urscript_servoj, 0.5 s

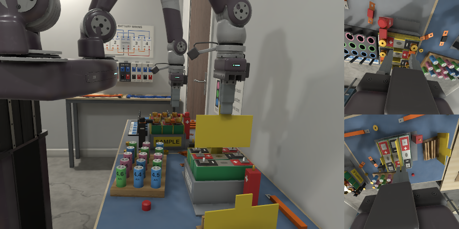R joints -19 29 26 86 0 39 9, 464 -51 236, 0 0 -100, 16 -99 0, 2. L joints 30 20 35 111 0 13 -20, 321 338 179, 0 0 -100, 16 -99 0, 46. Torso joints 827. Base. Camera 360 -661 349, -5 98 -21, 100 6 3
servoj([-0.3289, 0.5094, 0.4617, 1.4942, 0.0016, 0.6748, 0.1655]) # right
rq_move(250) # right
servoj([0.5182, 0.3561, 0.6168, 1.9457, -0.0070, 0.2249, -0.3526]) # left
rq_move(131) # left
set_torso([0.827])
set_base([0.000, 0.000, 0.0000])

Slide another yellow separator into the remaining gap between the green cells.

servoj([-0.3261, 0.5562, 0.4858, 1.4797, 0.0016, 0.6181, 0.1626]) # right
rq_move(255) # right
set_base([0.000, 0.000, -0.0001])
